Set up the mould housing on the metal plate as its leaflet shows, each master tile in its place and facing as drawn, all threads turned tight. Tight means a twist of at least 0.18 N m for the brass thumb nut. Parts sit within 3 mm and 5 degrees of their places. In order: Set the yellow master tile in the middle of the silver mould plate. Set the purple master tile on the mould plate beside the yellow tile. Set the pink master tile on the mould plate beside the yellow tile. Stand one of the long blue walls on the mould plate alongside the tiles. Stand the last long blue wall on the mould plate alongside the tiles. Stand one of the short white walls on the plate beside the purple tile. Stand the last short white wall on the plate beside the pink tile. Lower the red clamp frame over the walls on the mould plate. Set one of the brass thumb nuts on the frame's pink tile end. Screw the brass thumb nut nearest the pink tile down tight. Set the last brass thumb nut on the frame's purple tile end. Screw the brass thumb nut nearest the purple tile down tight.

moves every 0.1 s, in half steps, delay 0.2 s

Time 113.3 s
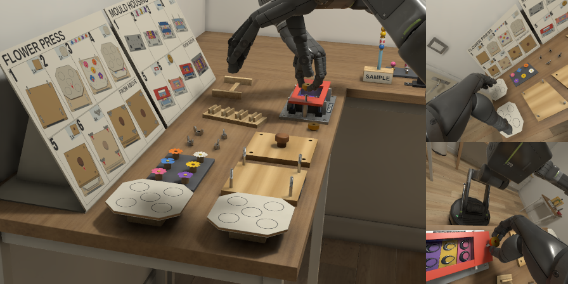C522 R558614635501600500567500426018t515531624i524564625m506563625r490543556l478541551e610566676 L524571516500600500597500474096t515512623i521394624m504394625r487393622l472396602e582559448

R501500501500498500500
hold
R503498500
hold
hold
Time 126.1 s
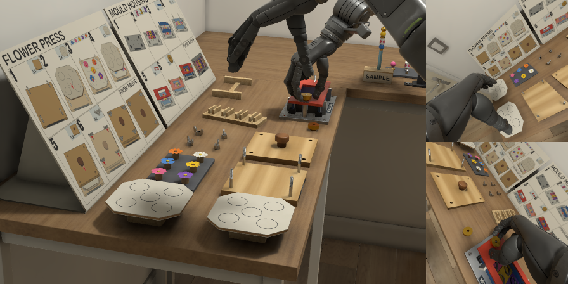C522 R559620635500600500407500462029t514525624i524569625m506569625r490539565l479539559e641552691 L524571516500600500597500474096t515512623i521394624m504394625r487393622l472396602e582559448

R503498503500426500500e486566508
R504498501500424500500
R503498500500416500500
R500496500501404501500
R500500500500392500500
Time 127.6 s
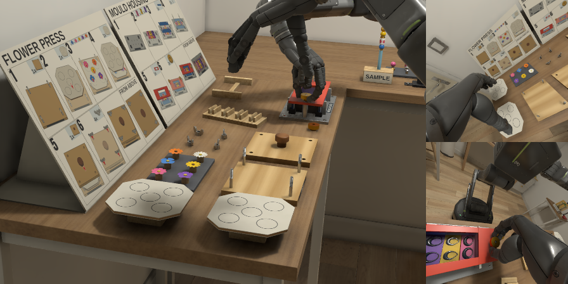C522 R558620635501600500570499428022t515527625i524564626m506565626r490540566l479539560e609569676 L525571516500600500597500474096t515512623i521394624m504394625r487393622l472396602e582560448

R501500504501570501500t501509498i499496498m500494498r500500499l500500499
R504498504499606501500t501513497i499494498m500492498r500500497l501500497e579498560
R504498504499620501500t502515496i499491498m499492497
R503498503499620501500t503516495i498490497m499491496r500500497l501501497e599488555
R503498503499618501500t504517495i498489497m499489496r500500497l501500498
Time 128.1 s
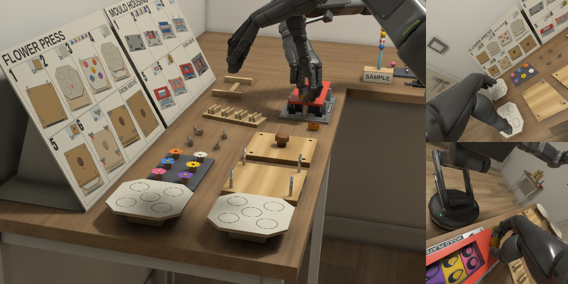C522 R558620635500600501512501401018t514530624i524563625m506564626r490540563l479539557e623569686 L524571516500600500597500474096t515512623i521394624m504394625r487393622l472396602e582560448

R503498500499610501500t504519494i498488496m500489495l500500498e578474530
R503498500499594501500r500500497l500500498
R503498500499584501500l500500498
R503498500500580500500r500501497l500501498e523470503
R503496500500576500500
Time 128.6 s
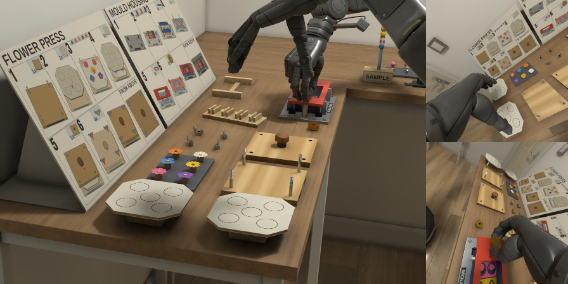C522 R558620635500600500428500431017t514531624i524563625m506563625r490540559l479540554e640563693 L524571516500600500597500474096t515512623i521394624m504394625r487393622l472396602e582560448

R503498500501574501500e500488497 Le497502500
R503498500501574501500r499501499l500501498
R503498500500582500500
R503498500500590500500
R501498499500598500500r500501499
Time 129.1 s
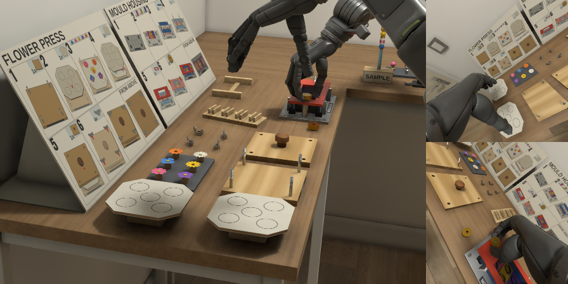C522 R559620635500600500400500492017t515531624i525563625m506563625r490541557l478541551e639559692 L524571516500600500597500474096t515512623i521394624m504394625r487393622l472396602e581560449

R501498499500606500500
R501498499500618500500e397480438
R501498499501622499500 Le504494499
R500498500501622499500e406482421
R501498499501622499500e422458414
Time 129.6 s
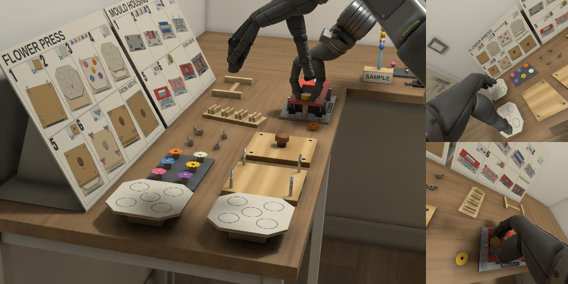C522 R558620635500600499439500579017t515530624i524562625m506563625r490542556l478542551e617555680 L524571516500600500597500474096t515512623i521394624m504394625r487393622l472396602e581560449

R501498499501612499500e440446416
R500496500500570500500
Re489486480 Le503496500
hold
R501496501500500500500t504516495i498491497m499491497r500501499
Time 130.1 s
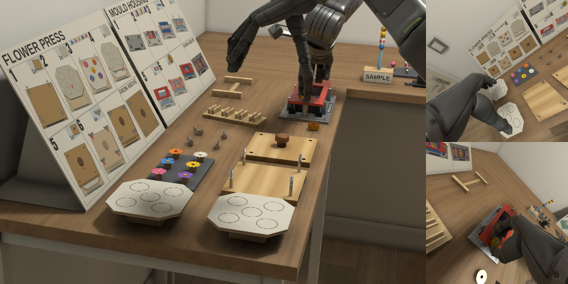C522 R558620634500600500509500600017t514530624i524562625m506563625r490542556l478542551e605547665 L524571516500600500597500474096t515512623i521394624m504394625r487393622l472396602e582559448

Rt503509497i498495498m500495498
Rt501503499i500498499m500498499r499500500
Rt500499500i501500500m500501500r500499500
R503498500500498500500t500499500i500501500m500501500
R503498500500486500500t500499500i500502500m500502500
R501498501500444500500t500498500i500502500m500502500
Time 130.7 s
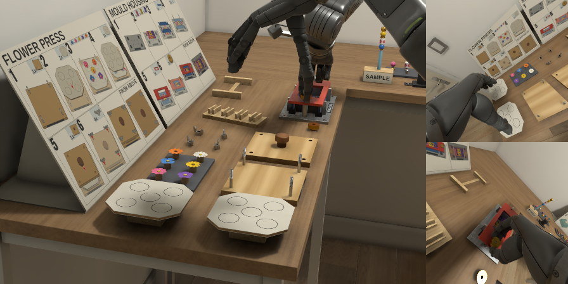C522 R558620635500600500509500600020t514528624i525563625m506564625r490542556l478542551e605546664 L524571516500600500597500474096t515512623i521394624m504394625r487393622l472396602e582559448

R503498503500404500500t500496500i500504500m500504499e549488547
R504498501499384501500t500497500i500503500
R504498501500378500500i499503500m500502500r500500503l500499501e584504574
R504498501500376500500t501500500r500499503l501498505
R504498501500380500500t501500500r500499507l500499504e600528573
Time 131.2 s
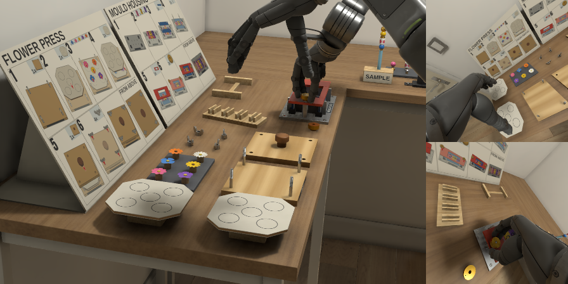C522 R558620634500600500443500582028t514525624i525568625m506569625r490542556l478541551e618546677 L524571516500600500597500474096t515512623i521394624m504394625r487393622l472396602e582559448

R503498503499392501500l501498504e591522556
R503498503499402501500r500500503l500499504
R501498501500414500500r500500502l501500504e554512526
R500496503499422501500r500500502
R500498503497428500500r500500502
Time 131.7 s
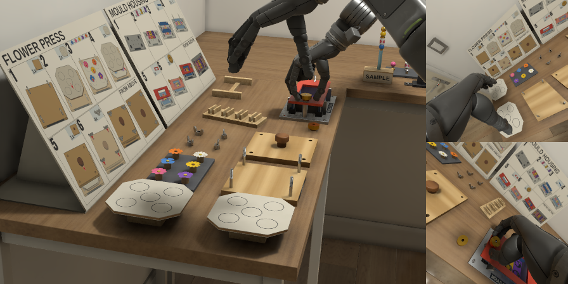C522 R559620635500600501400500497029t515525624i524569625m506569625r490541563l478539557e639551690 L524571516500600500597500474096t515512623i521394624m504394625r487393622l472396602e582559448

R500498503500430500500r500500502e507536513
R499498501501428501500e497556514 Le501496499
R501500501500428500500e486564508
R503500503500426500500
R501496501499418501500
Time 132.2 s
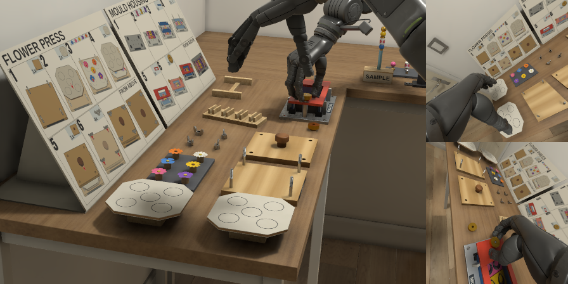C522 R558620635500600500423501436029t515525624i524569625m506569625r490541566l479539559e640561693 L524571516500600500597500474096t515512623i521394624m504394625r487393622l472396602e582559448

R501498499500406500500
R501498499500398500500
R500498497500388500500e413512457
R499498499500382500500
R500498500501378501500e406498436
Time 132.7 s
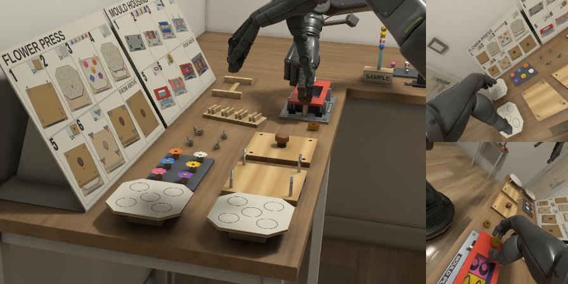C522 R558620635500600500494500400029t515525624i524569625m506569625r490541566l479539559e625568687 L524571516500600500597500474096t515512623i521394624m504394625r487393622l472396602e582559448

R501498499500390500500t500503500i500496500m500496500
R501496499501436499500t500504500i500495500m500495500
Rt500504500i500495500m500495500
Rt500503500i500495500m500495500
R503500503501502501500t500499500i500499500m500498500
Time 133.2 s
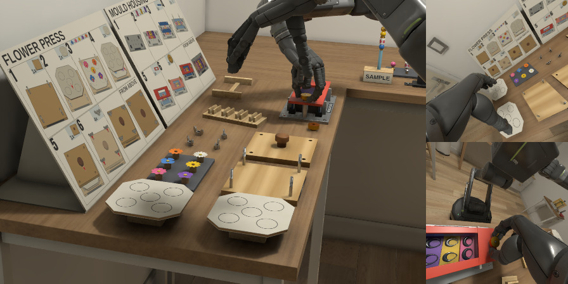C522 R558620635501600499570499429022t515528624i524566625m506565625r490541566l479539559e609568676 L524571516500600500597500474096t515512623i521394624m504394625r487393622l472396602e582559448

Rt501505499i499497499m500497499r500500499
R501500504501516501500t502514496i499494498m500494497r500500497l500500498
R501500504501560501500t503521493i498490496m500491495e539498534
R503498503500600500500r500500497l501500497
R504498504499620501500i498489497m499490496r500500497e594498564
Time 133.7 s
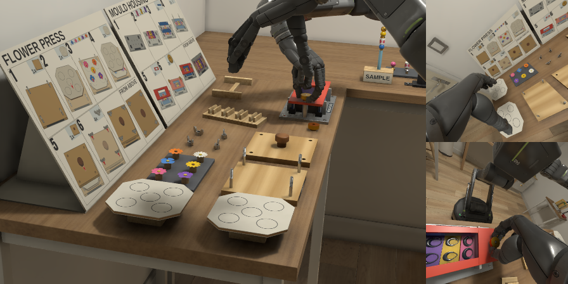C522 R558620635500600500563500422019t515530624i524564625m506563625r490541564l479540558e613568679 L524571516500600500597500474096t515512623i521394624m504394625r487393622l472396602e582559448

R506498503499622501500r500500497l501500498
R504498501499620501500r500500497l500500498e592480545
R503498500499612501500
R503498500499598501500i498488496r500500497l500500498e561464519
R503498500499586501500
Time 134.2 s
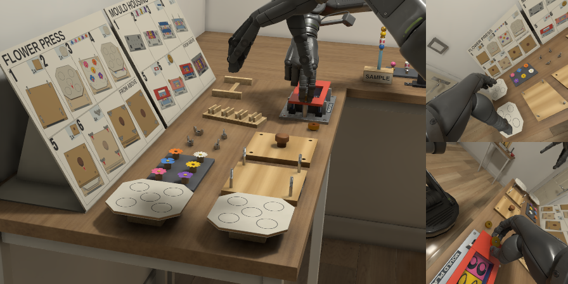C522 R558620635500600501465501406017t515531623i524564625m505563625r490540560l479540555e635565692 L525571516500600500597500474096t515512623i521394624m504394625r487393622l472396602e582559448

R503498500499576501500t502518494r499501498l500501498
R503498500500574500500
R504498499500572500500e503492500
R503498500500574500500t501518494r500501499l500501499
R503498500500576500500
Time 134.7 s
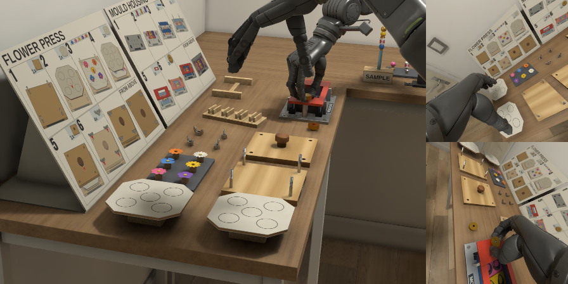C522 R558620635500600500411500455017t515531623i524564625m505563625r490541557l479541552e642558693 L524571516500600500597500474096t515512623i521394624m504394625r487393622l472396602e582559448

R503498500500584500500
R501498499500592500500r500502499
R501498499500602500500
R501498499500614500500e403476441
R500498500500622500500
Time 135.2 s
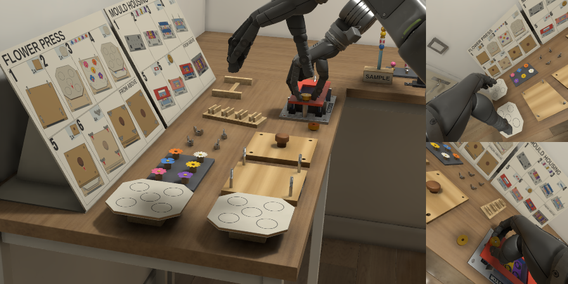C522 R559620635500600500404500528017t515531623i524564625m505563625r490543556l478541551e630555687 L524571516500600500597500474096t515512623i521394624m504394625r487393622l472396602e582559448

R500498500500622500500e403486424
R500500500501624499500e413476417
R500498500501622499500e429458413
R501496501500588500500e458460435 Le499502501
R503496500500540500500
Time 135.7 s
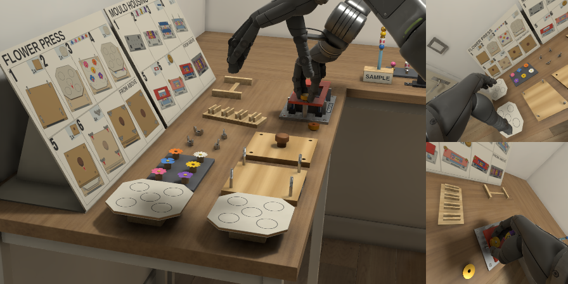C522 R558620635500600500481500598017t514530624i524563625m505562625r490543556l478541551e607549668 L524571516500600500597500474096t515512623i521394624m504394625r487393622l472396602e582559448

hold
hold
R501498501t503517495i499491497m500491497
Rt501508498i499496499m500496499
Rt500499500i500501500m500501500
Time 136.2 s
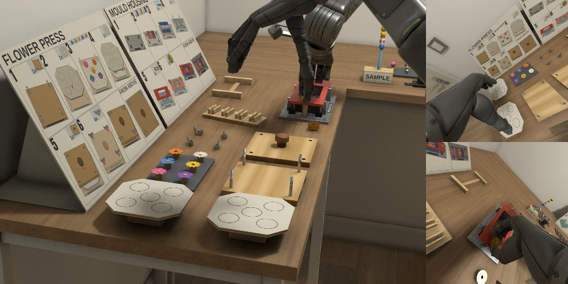C522 R558620634500600501509499600017t514530624i524563625m505563625r490543556l478541551e605546664 L524571516500600500597500474096t515512623i521394624m504394625r487393622l472396602e582559448

R501498501499492501500
R501498501499450501500t500499500i500501500m500501500
R504498501500406500500t500498500i500502500m500502500e546488544
R506498503500384500500t500497500i500503500m500503500
R504498501500378500500t500497500e581502571
R504500501500378500500i500502500m500502500r500498502l500499501
